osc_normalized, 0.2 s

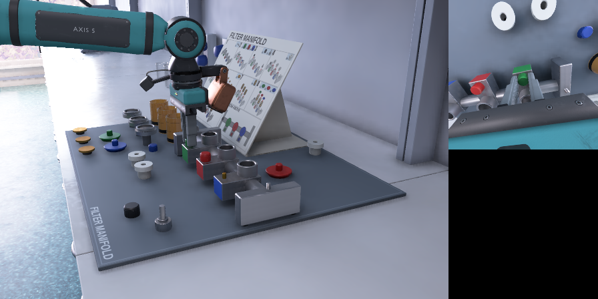R 835 -119 78, 1 0 -100, -2 100 0, 21. Base. Camera 571 -1005 391, 34 87 -35, 93 -37 -2

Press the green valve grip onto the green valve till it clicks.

[0.000, 0.000, 0.000, 0.000, 0.000, 0.000, 1.00, 0.000, 0.000, 0.000]
